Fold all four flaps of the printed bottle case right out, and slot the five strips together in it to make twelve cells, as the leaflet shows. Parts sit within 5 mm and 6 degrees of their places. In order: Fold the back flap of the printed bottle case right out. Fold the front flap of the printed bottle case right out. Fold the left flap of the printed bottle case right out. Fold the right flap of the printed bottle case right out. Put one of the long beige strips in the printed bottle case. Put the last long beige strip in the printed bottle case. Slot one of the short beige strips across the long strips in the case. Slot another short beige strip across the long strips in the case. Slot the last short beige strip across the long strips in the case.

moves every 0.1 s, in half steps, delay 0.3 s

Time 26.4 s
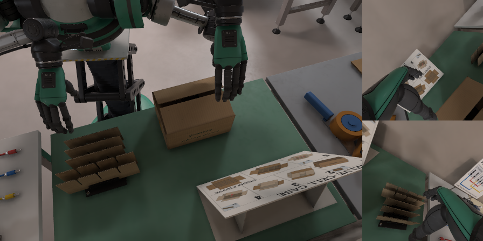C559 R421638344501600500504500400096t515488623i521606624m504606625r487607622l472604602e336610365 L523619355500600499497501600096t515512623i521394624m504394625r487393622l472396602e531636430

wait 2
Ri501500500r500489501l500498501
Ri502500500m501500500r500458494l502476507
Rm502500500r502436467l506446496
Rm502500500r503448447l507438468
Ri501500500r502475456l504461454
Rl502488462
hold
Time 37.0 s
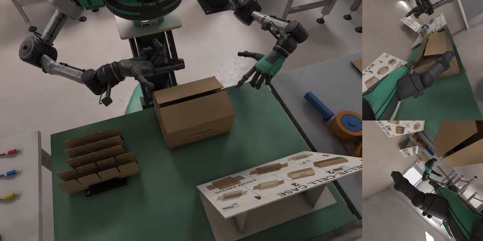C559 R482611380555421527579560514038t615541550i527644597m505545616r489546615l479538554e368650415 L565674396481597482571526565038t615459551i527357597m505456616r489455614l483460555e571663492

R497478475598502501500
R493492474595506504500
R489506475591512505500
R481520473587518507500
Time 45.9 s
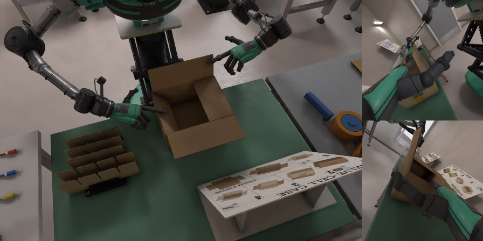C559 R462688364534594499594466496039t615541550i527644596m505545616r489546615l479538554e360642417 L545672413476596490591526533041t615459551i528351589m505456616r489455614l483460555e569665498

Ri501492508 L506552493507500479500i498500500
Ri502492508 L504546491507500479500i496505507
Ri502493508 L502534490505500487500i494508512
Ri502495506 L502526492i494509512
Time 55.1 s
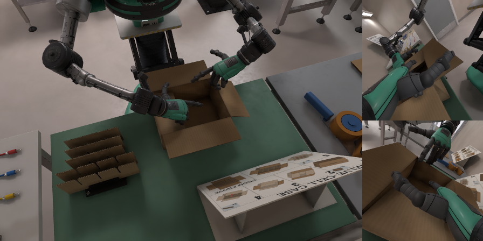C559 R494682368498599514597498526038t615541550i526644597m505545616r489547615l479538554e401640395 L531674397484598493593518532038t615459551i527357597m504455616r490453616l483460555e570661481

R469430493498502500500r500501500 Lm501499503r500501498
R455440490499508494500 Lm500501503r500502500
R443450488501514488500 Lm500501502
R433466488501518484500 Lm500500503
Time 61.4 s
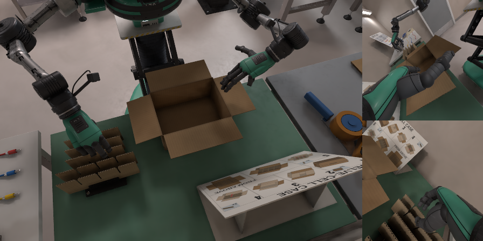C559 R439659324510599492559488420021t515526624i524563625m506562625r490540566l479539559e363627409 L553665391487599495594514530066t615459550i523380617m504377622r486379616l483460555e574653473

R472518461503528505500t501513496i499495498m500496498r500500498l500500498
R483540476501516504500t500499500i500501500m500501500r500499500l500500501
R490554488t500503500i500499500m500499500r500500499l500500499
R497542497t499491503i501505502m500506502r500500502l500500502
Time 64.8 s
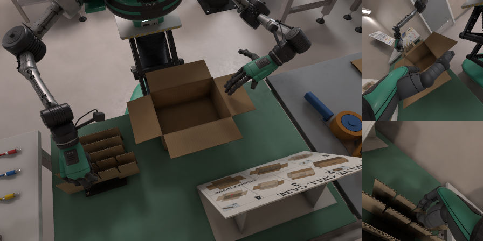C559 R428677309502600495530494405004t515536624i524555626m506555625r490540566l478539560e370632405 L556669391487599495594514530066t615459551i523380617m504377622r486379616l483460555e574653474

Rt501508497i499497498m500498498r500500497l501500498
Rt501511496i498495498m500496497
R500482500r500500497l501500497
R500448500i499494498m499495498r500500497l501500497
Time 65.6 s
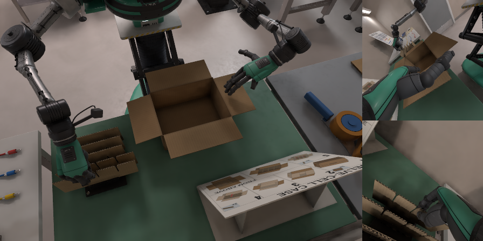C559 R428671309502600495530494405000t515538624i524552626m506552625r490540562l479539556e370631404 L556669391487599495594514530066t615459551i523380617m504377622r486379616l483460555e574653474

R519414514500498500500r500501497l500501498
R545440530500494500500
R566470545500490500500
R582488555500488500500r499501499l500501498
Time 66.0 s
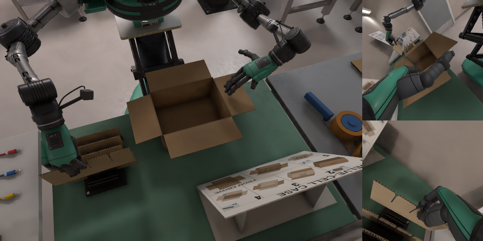C559 R429650310503600494530494405000t515538624i524552625m506552625r490540559l479540554e370624403 L556669391487599495594514530066t615459551i523380617m504377622r486379616l483460555e574653474

R589500560500488500500
R591502563500488500500e519502490
R593502563500488498500r500501499e523500487
R593502563500488498500e530502484
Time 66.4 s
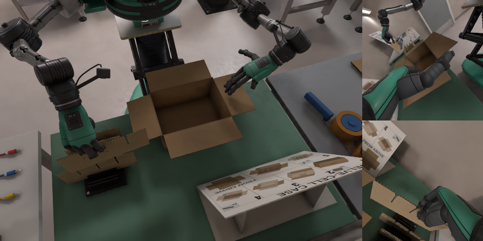C559 R441644318503600494536494407000t515538624i524552625m506552625r490541557l479541552e372623401 L556669391487599495594514530066t615459551i523380617m504377622r486379616l483460555e574653474

R591502563500488500500
R591502563500488500500
R591502563500488498500
R590502565500488498500
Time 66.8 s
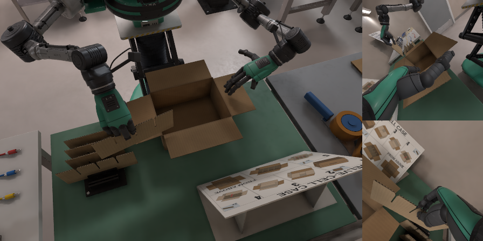C559 R463645333504600494545493411000t515538624i524552625m506552625r490542556l478541551e377623398 L556669391487599495594514530066t615459551i523380617m504377622r486379616l483460555e574653474

R591502563500490500500e557498482
R593500563500490500500
R593500563
R591502563
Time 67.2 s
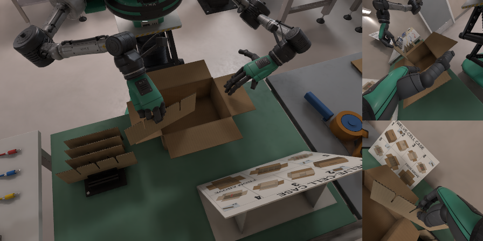C559 R483646347505600494552493415000t515538624i524552625m506552625r490542556l478541551e387625394 L556669391487599495594514530066t615459551i523380617m504377622r486379616l483460555e574653474

R569500548
R534498524
R507500506
R498500500
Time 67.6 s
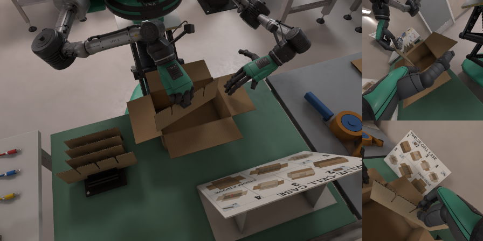C559 R502646360504600495555493417000t515538624i524552625m506552625r490542556l478541551e402625391 L556669391487599495594514530066t615459551i523380617m504377622r486379616l483460555e574653474

hold
R500504500498500498500
R500514502498504498500 L500500502
R500526502498506498500 L498500502
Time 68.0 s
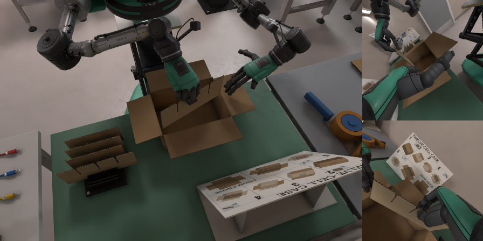C559 R504646362505600494555493417000t515538624i524552625m506552625r490542556l478541551e406625391 L556669391487599495594514530066t615459551i523380617m504377622r486379616l483460555e574653474

R500534502e496510501
R500538502500512500500e500510502 L498500500500502500500
R499538506500524500500
R498536508498530500500 L496502499
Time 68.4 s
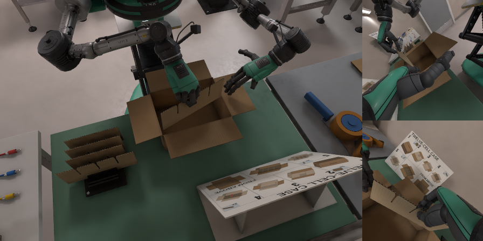C559 R505650362506600493553491416000t515538624i524552625m506552625r490542556l478541551e405626391 L556669392487599495594514530066t615459551i523380617m504377622r486379616l483460555e574653474

R498540508496530499500 L486510497
R498542508497524497500 L475520494
R498548508496516499500 L469530491
R496550509496510499500 L467536491
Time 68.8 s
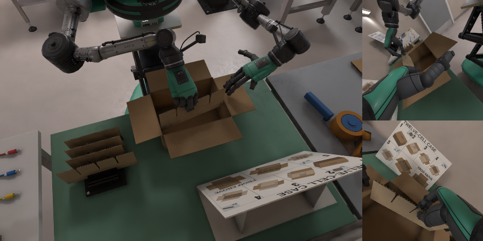C559 R504657362505600492540491409000t515538624i524552625m506552625r490542556l478541551e407629392 L556670391487599495595514529066t615459551i523380617m504377622r486379616l483460555e574653474

R495554511496506499500e497520505 L467540491
R495550511496502499500 L471538492
R495542511494500499500 L479532493
R496532507 L484522497
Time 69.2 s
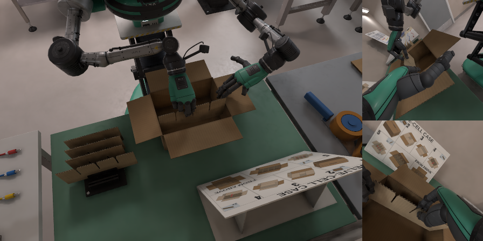C559 R504669364505599489527488405000t515538624i524552625m506552625r490542556l478541551e409634393 L549677389487599496595514529066t615459551i523380617m504377622r486379616l483460555e571656474

R499522504 L492512498
R500512502 L498506500
L500502500
hold
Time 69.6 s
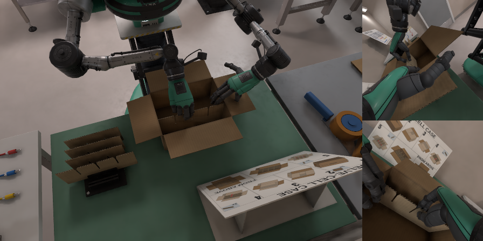C559 R503677366506599486526485405000t515538624i524552625m506552625r490542556l478541551e407638394 L544683388487599495595514529066t615459551i523380617m504377622r486379616l483460555e569659474

hold
R500500500
Rt501508497i498496498m500496498
Rt500503499i499499499m500499499
Rt500499500i500501500m500501500
Rt500499500i501501500
Rt500498500i501502500m500502500
Rt500497500i500502500m500503500
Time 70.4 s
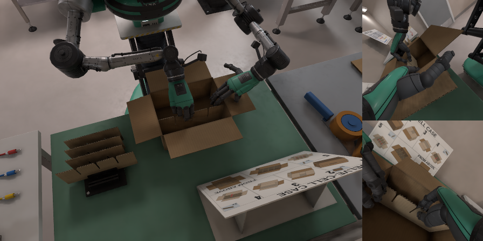C559 R503678366506599486526485405000t515538624i524553625m506553625r490542556l478541551e407639394 L544683388487599495595514529066t615459551i523380617m504377622r486379616l483460555e569660474

Rt500494500i500507500m500507500r500499501l500499501
Ri500507500m500507500r500497503l501498503
Rt500498500i500506500r500498506l501498505
hold
Rr500500503
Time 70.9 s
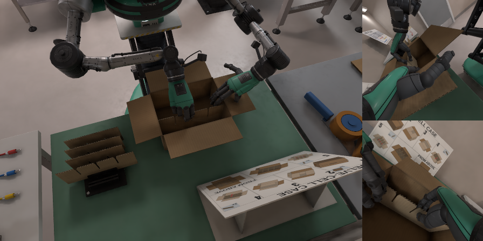C559 R503678366506599486526485405005t515535624i524555625m506555625r490542556l478541551e407639394 L544683388487599495595514529066t615459551i523380617m504377622r486379616l483460555e569660474

Rr500500502l500500502
Rr500500502
Rr500500502l500500502
Rr500500502l500500502
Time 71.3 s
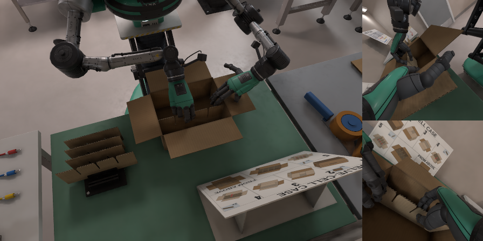C559 R503678366506599486526485405015t515532624i524562625m506562625r490540563l479539557e407639394 L544683388487599495595514529066t615459551i523380617m504377622r486379616l483460555e569660474

Rr500500502
R500488500r500500502l500500502
R498472500
R498448500
R497430497e500468490
R484430490e490464490
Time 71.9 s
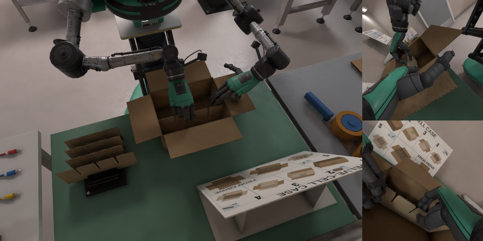C559 R503678366506599486526485405015t515532624i524562625m506562625r490540565l478539559e407639394 L544683388487599495595514529066t615459551i523380617m504377622r486379616l483460555e569660474

R468444479
R442468465502500500500
R422486452504500501500
R411496446504498501500
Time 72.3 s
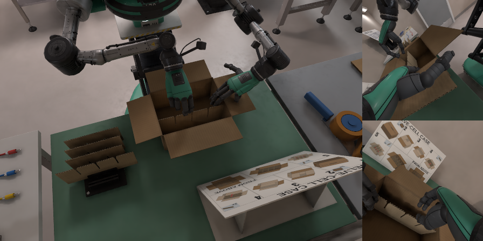C559 R501663364506599486526485405015t515532624i524562625m506562625r490540566l478539560e406633392 L544683388487599495595514529066t615459551i523380617m504377622r486379616l483460555e569660474

R411498446504498501500e420488519
R411498446503498503500e425484523
R411496446e431486524
R411498446503500503500e435488527
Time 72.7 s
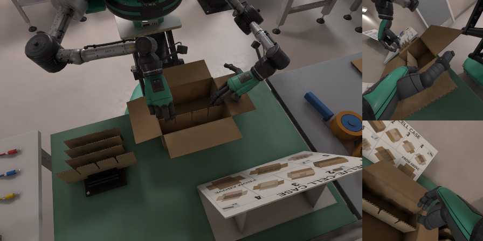C559 R487661356505599488527486405015t515532624i524562625m506562625r490540566l478539560e392631394 L544683388487599495595514529066t615459551i523380617m504377622r486379616l483460555e569660474

R412500444504500501500
R410498444504498501500
R410500446
R410496446502500502500
